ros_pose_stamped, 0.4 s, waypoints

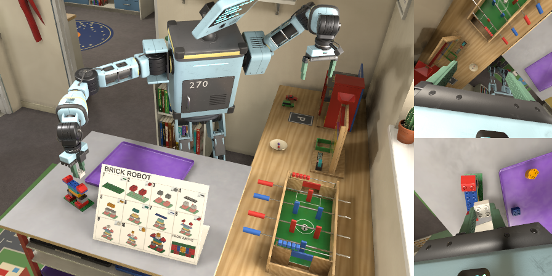R 441 -637 148, -1 1 -100, -77 64 1, 30. L 473 354 512, 0 0 -100, 0 -100 0, 110. Base. Camera 1686 -427 1175, -78 21 -59, 24 97 3
right_pose: {position: {x: 0.4414, y: -0.6369, z: 0.1484}, orientation: {x: 0.427, y: -0.904, z: -0.007, w: 0.001}}
right_gripper: {position: 0.0303}
left_pose: {position: {x: 0.4734, y: 0.3535, z: 0.5117}, orientation: {x: 1.000, y: 0.000, z: 0.000, w: 0.000}}
left_gripper: {position: 0.1100}
base: {forward: 0.0000, left: 0.0000, turn_left: 0.000}

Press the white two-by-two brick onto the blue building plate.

right_pose: {position: {x: 0.4599, y: -0.6610, z: 0.1265}, orientation: {x: 0.332, y: -0.943, z: -0.001, w: 0.001}}
right_gripper: {position: 0.0000}
left_pose: {position: {x: 0.4735, y: 0.3535, z: 0.5117}, orientation: {x: 1.000, y: 0.000, z: 0.000, w: 0.000}}
base: {forward: -0.0001, left: -0.0001, turn_left: 0.000}
